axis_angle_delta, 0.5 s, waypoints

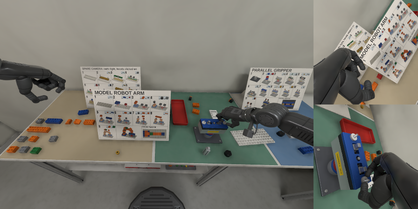R 432 -369 968, 17 -18 -97, 75 66 1, 6, tips 17 31 107, 18 60 108, 6 44 67, -10 42 60, -21 40 54. L 367 362 1215, 0 0 -100, -86 51 0, 15, tips 17 -26 107, 17 -68 108, 6 -43 74, -10 -40 66, -22 -39 59. Base. Head 0 45. Camera 72 0 1471, 71 0 -71, 0 -100 0

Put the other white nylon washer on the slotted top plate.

right position: 0.0 0.0 -0.1; rotation: 0.25 0.96 -0.14 0.1; gripper: 0.9; thumb: 0.0 -0.3 0.1; index: 0.0 0.3 0.0; middle: 0.0 0.0 0.0; ring: 0.0 0.0 0.0; little: 0.0 0.0 0.0
left position: 0.0 0.0 0.0; gripper: 1.6; thumb: 0.0 0.0 0.0; index: 0.0 0.0 0.0; middle: 0.0 0.0 0.0; little: 0.0 0.0 0.0
base: 0.0 0.0 0.0
head: -0.1 0.0
